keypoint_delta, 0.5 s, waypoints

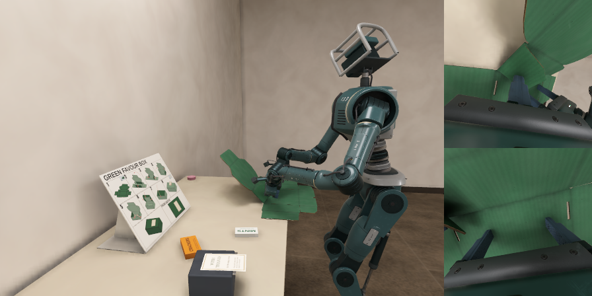R 273 470 1383, -19 98 5, 25 0 97, 110. L 202 439 1277, -11 71 70, 19 -68 71, 0. Base. Camera 1266, -1 16 99, 100 4 0

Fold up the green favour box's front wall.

R500516501499499500499499500 L518502386531482516532485519 B500500500
